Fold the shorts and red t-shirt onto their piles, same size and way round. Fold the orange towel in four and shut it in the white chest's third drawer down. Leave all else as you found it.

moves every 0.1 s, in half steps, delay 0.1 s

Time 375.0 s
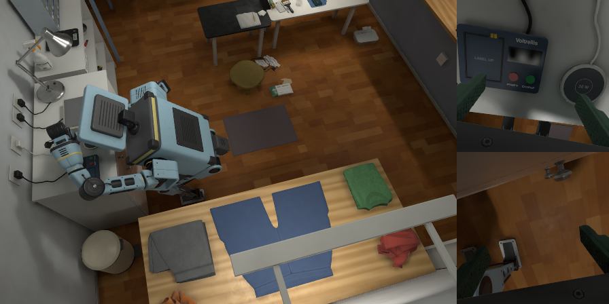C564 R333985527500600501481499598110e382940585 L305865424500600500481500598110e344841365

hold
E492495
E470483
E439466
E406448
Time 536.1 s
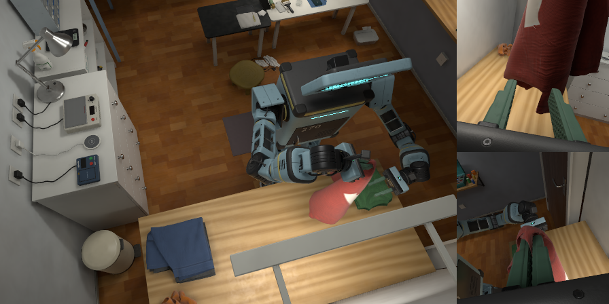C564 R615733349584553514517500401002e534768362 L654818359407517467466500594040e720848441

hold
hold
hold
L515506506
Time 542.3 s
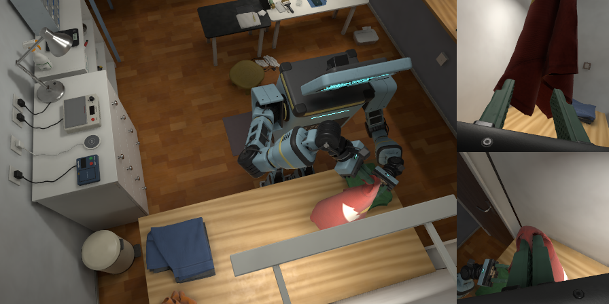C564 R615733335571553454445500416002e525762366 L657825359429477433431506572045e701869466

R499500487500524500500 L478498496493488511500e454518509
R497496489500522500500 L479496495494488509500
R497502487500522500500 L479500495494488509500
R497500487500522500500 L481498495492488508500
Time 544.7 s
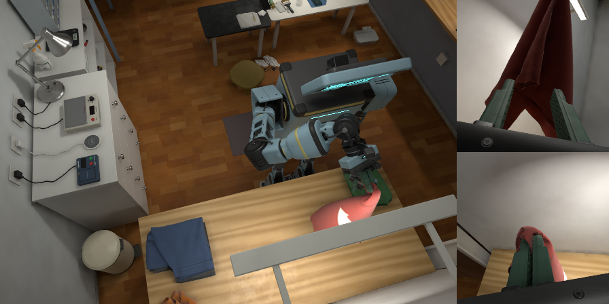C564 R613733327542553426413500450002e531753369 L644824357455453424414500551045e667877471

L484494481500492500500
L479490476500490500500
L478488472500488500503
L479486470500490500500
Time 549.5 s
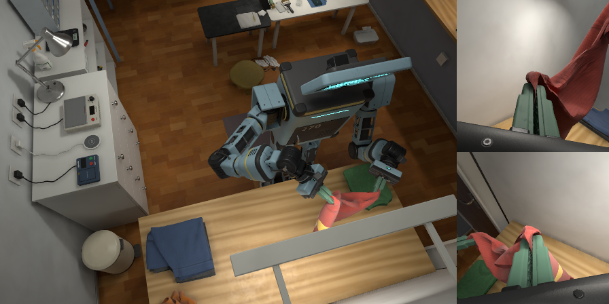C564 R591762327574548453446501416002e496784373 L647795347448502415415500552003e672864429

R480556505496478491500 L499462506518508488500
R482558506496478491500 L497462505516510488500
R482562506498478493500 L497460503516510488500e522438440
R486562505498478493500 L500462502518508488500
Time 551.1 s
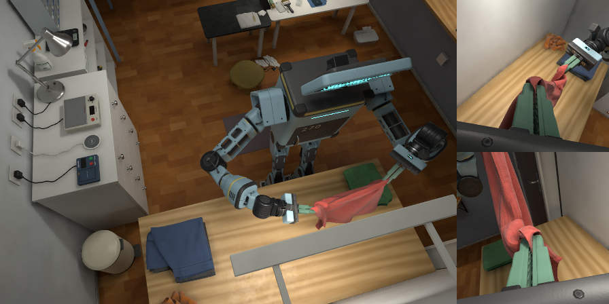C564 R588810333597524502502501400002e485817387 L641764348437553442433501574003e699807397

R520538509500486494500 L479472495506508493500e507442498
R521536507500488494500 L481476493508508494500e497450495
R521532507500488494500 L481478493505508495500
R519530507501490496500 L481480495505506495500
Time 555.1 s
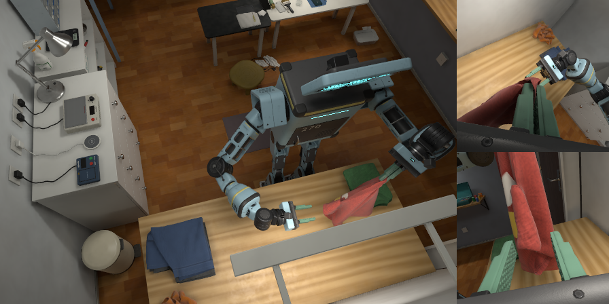C564 R590825334597516517517500401043e492829386 L634755346436561454426468560003e697789395

R488506497 L500500500519484515500e509498504
R488506497500500498500 L500500500519482515500e518492509
R488506497 L502498500519482515500
R488508497500500500503 L500500500520482518500
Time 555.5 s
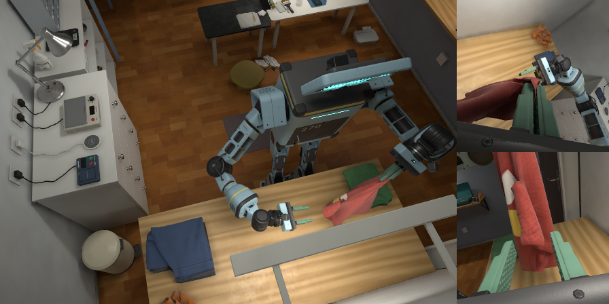C564 R587827334597516517517500401043e491829387 L634755346435561454424452544003e699789396

R488508497500500500500 L500500500520480518500
R488508497 L500500500521480516500
R490508498 L500500500523482516500
R490508498 L500500500522480518500
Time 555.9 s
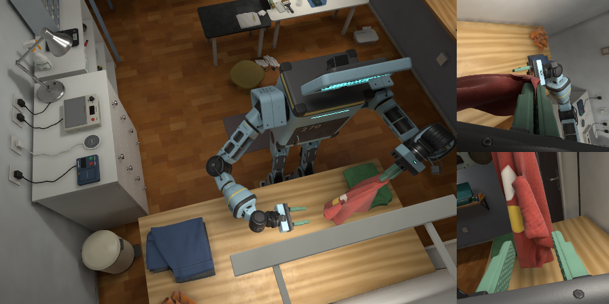C564 R585828333597516517517500401046e491830388 L634755346434560454426437525003e699789396

R490508498500500498500 L500500500522480518500
R490508498500500498503 L500498500522480518500
R490508498 L500498500522480518500
R492508498 L500500500522478518500
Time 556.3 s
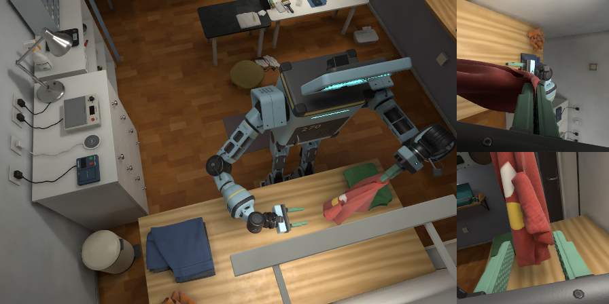C564 R583830332598515517517500401049e490830389 L634755346433559455433426503003e698791396

R492508498 L500500500522478518500
R494508499 L500500500522480518500
R494508499500500498500 L500498500524480519500
R496510499e496498501 L500500500525478517500
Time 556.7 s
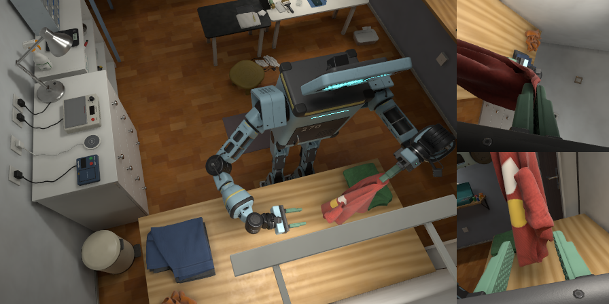C564 R581832332597515517517500401049e490831390 L634755346432557454445419480003e698792396

R496510499e496498501 L500500500525478517500
R496508499 L500500500525480517500
R496506499500500498500 L500498502525480517500
R496508499 L500500500525480517500
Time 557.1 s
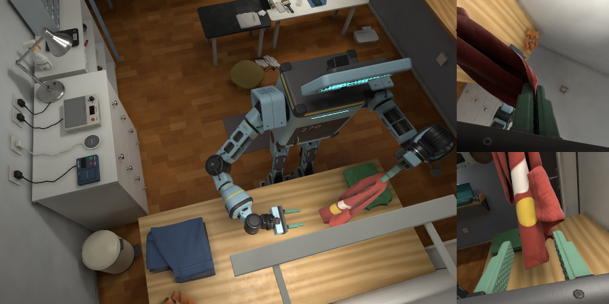C564 R580834332598514517517500401049e489831390 L634755346432558454460419457003e697792395

R498508500 L500500500527480517500
R499508498 L500500500527480517500
R498508500500500498500 L500500500525480515500
R496508499 L500500500525482515500
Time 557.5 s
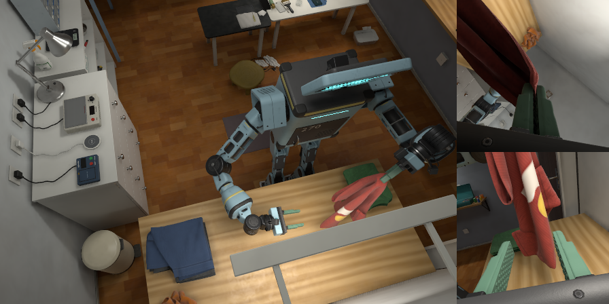C564 R580836331598513517517500401049e490832390 L634755346432558455478426437002e696792395

R498508500 L500498500525482517500e503496503
R498508500 L500500500525480517500e514492508
R498508500500500498500 L502500500523480514500e520490509
R498508500 L502502500523482514500
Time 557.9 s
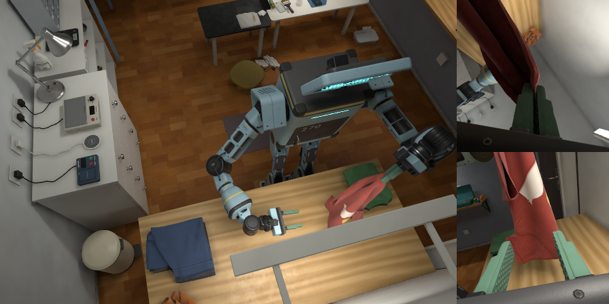C564 R579837331598512517517500401049e490833391 L634755346432559457495437422002e697791395

R498508500 L500500500523482516500
R498506500 L498498500523484516500
R498506500 L500498500521484514500
R498506500500500498500 L502500500521484514500
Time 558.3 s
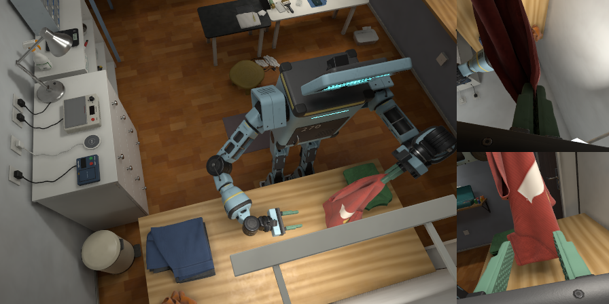C564 R579839331598511517517500401049e491834391 L634755346430558458512452413003e698791396

R498506500 L500500500521484514500
R500508500 L500500500521484514500
R500506500 L500498500520484511500
R500506500 L500500500518484511500
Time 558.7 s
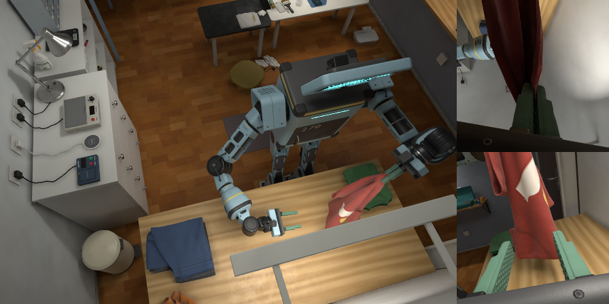C564 R579840331598510517517500401049e491834391 L634755346430558459527468409003e697791395

R498506500500500498500 L500500500518486511500
R498506500 L500500500518486511500
R500506500 L500500500516488510500
R500504500 L500500500516488510500
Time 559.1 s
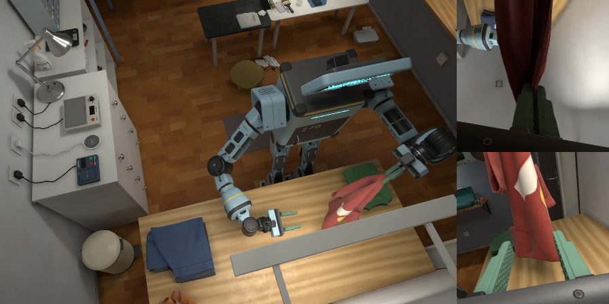C564 R578841331598509517517500401049e491835391 L634755346430558459538482409003e697791395

R500504500 L500500500516488510500
R500504500 L498498500512490509500e464516487
R500504500 L498494501509490506500e414528472
R500504500500500498500 L498500500511492507500e388530471
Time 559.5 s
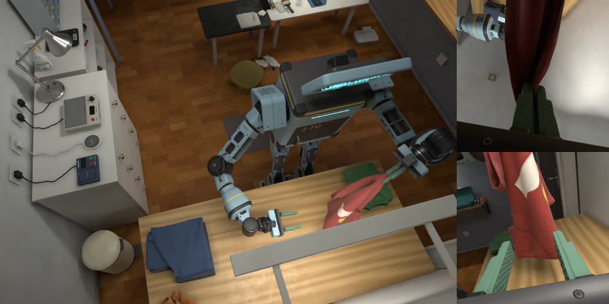C564 R578842331598509517517500401049e492836391 L634755346429557459546494411003e694793394

L498504500509494504500e420518483
hold
hold
hold
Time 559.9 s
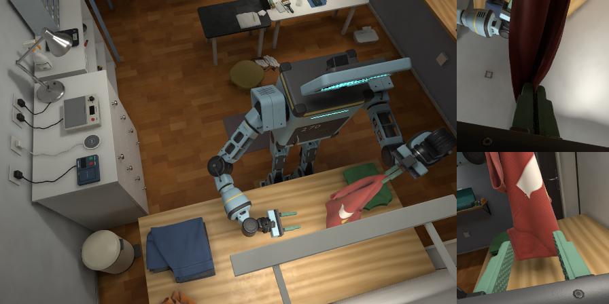C564 R578843331598508517517500401049e492836392 L634755346429557459549500413003e678797390

hold
hold
hold
R500500500
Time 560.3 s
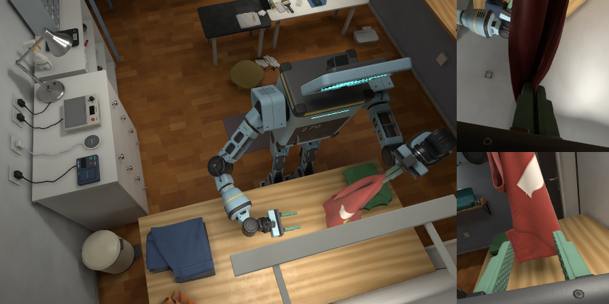C564 R578843331598508517517500401049e492836392 L634755346429557459549499413003e678797390

hold
hold
hold
hold
hold
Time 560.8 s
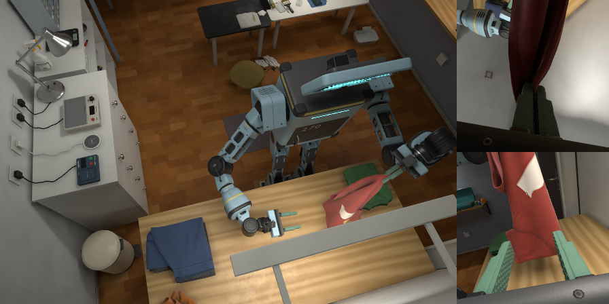C564 R578843331598508517517500401049e492836392 L634755346429557459549499413003e678797390

hold
hold
hold
hold
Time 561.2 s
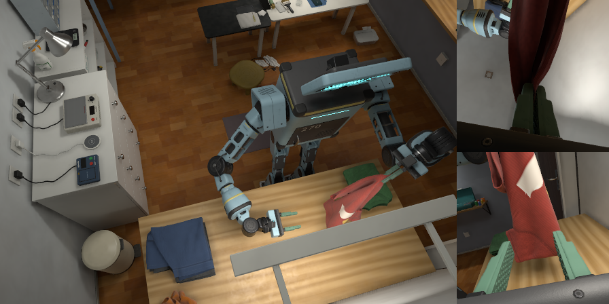C564 R578843331598508517517500401049e492836392 L634755346429557459549499413003e678797390

hold
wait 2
R512496509502500492500
R524490519504498485497
R535486525504498478500
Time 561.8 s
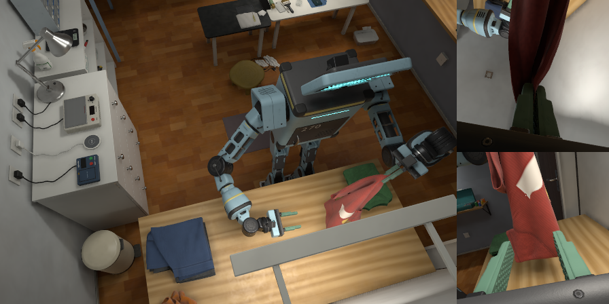C564 R579842332598506517517500401049e492837392 L634755346429557459549499413003e678797390

R540484529505496472500e532550519
R545484534506496469500e549568525
R547482535506496469500e560574530
R547482535506496469500e568572532
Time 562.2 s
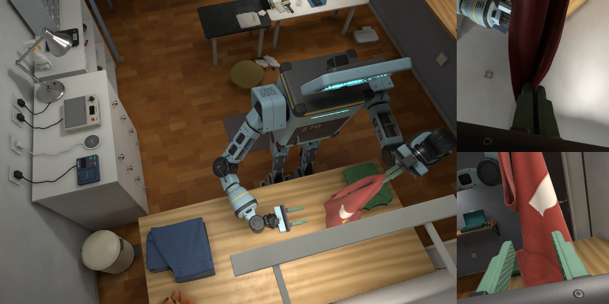C564 R588839338597487519520501402046e499847396 L634755346429557459549499413003e678797390

R544482536506496469497e568564532
R541484533508496469500
R540484531507496471496
R535486525505496474500e556534523
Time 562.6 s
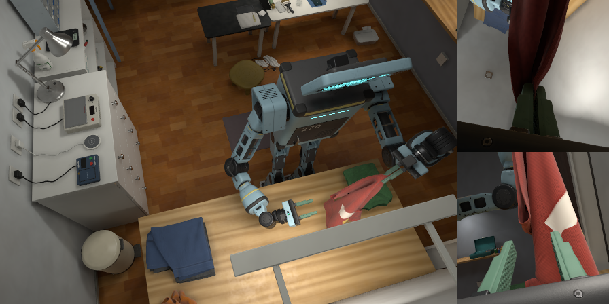C564 R597835346591464521523501403043e512860402 L634755346429557459549499413003e678797390

R527490522503496480500e554530522
R515494512e533518515
R505498503501500496500e511506505
hold
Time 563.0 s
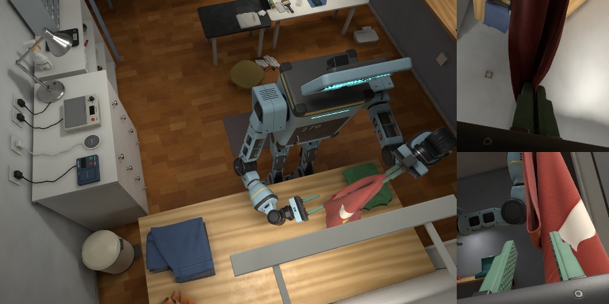C564 R604833350584451522525500403041e523866407 L634755346429557459549499413003e678797390

hold
R508496502
R517490504500500500497
R525484506
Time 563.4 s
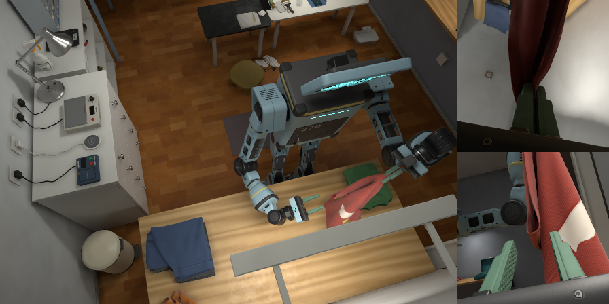C564 R604833350584450521525500403041e523866407 L634755346429557459549499413003e678797390

R529482507
R533482508
R533480508500500500497
R531480508
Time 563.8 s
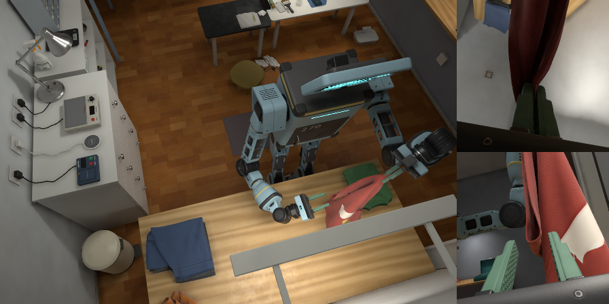C564 R610829352584450522525500403038e526867406 L634755346429557459549499413003e678797390

R529482507
R525486506
R521488505
R512492503500498500500
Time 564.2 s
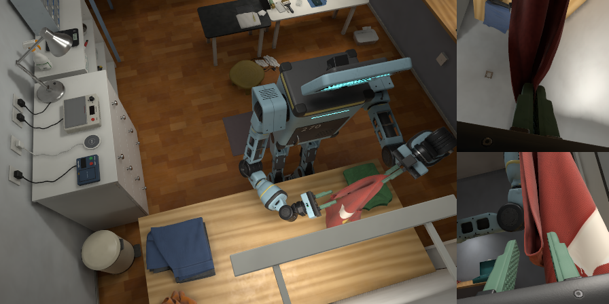C564 R617825353584450522525500403035e529867405 L634755346429557459549499413003e678797390

hold
hold
hold
R500500500500500500464
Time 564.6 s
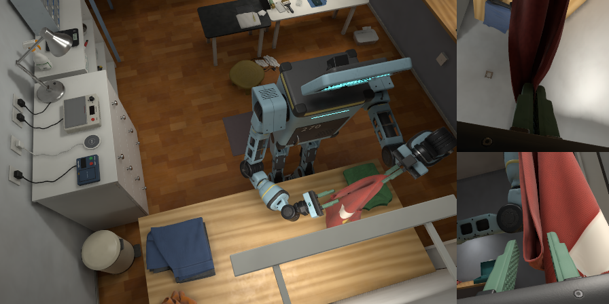C564 R618824354584450522526500403035e531867404 L634755346429557459549499413003e678797390

hold
hold
hold
hold
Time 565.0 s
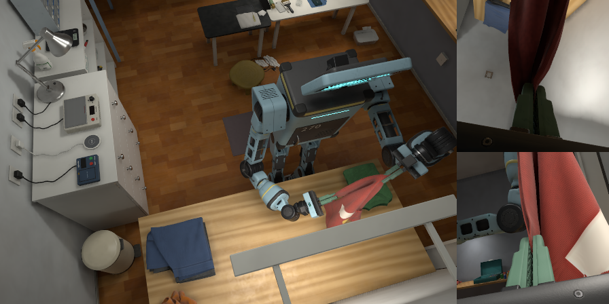C564 R618824354584450522526500403003e531867404 L634755346429557459549499413003e678797390

hold
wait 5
R495496497499500506500 L504502499502500500500
R488494491498502510500e471486484 L511504499e518500503
R483490487497502514500 L515506498502500499500e526500505
